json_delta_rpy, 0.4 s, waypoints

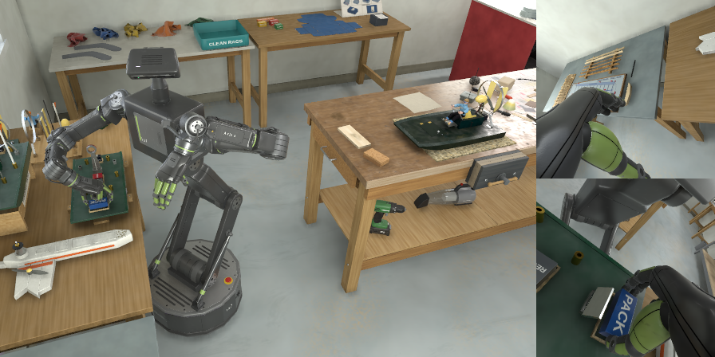R 327 -116 78, 0 0 -100, -81 58 0, 65, tips 15 8 124, 23 87 125, 6 87 125, -10 43 56, -22 42 51. L 342 382 387, 0 0 -100, -100 0 0, 96, tips 15 12 123, 21 -106 124, 4 -106 125, -13 -107 122, -28 -104 102. Base. Camera 971 1196 1231, -63 -46 -62, -59 81 1

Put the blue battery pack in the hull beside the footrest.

{"right": {"position": {"x": 1.0, "y": -1.4, "z": -5.5}, "rotation": {"roll": -0.4, "pitch": -0.2, "yaw": 0.5}, "grip": 0.52, "thumb": {"thumb_x": 1.0, "thumb_y": 22.5, "thumb_z": -2.2}, "index": {"index_x": -0.7, "index_y": -11.5, "index_z": -0.2}, "middle": {"middle_x": 0.6, "middle_y": -11.3, "middle_z": -1.3}, "ring": {"ring_x": -0.3, "ring_y": -0.5, "ring_z": 0.1}, "little": {"little_x": 0.5, "little_y": -0.5, "little_z": 0.4}}, "left": {"position": {"x": 0.0, "y": -0.1, "z": 0.0}}}
